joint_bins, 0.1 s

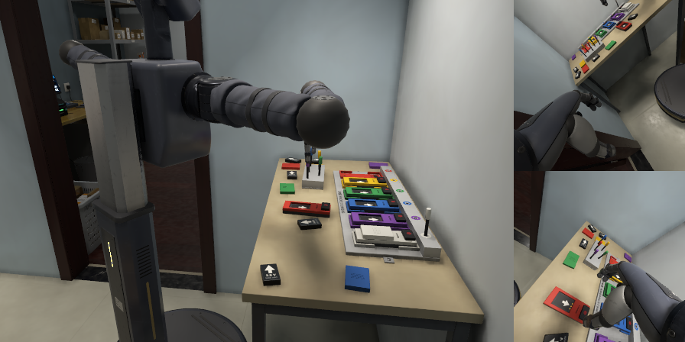R joints 92 102 -91 143 82 -55 14, 352 -299 1017, 0 0 -100, 87 49 0, 79, tips 15 0 125, 24 94 125, 6 94 125, -10 40 67, -22 39 59. L joints 30 112 -51 115 139 -47 -75, 350 420 984, 0 1 -100, -50 86 0, 79, tips 15 0 125, 23 -94 126, 6 -94 126, -10 -40 66, -21 -39 60. Torso joints 707. Base. Camera -523 -903 1346, 68 65 -34, 68 -73 -1

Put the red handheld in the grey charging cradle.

117 124 116 125 107 143 135 210 128 128 128 128 128 128 128 128 128 128 128 128 128 128 128 128 128 128 128 128 128 128 210 128 128 128 128 128 128 128 128 128 128 128 128 128 128 128 128 128 128 128
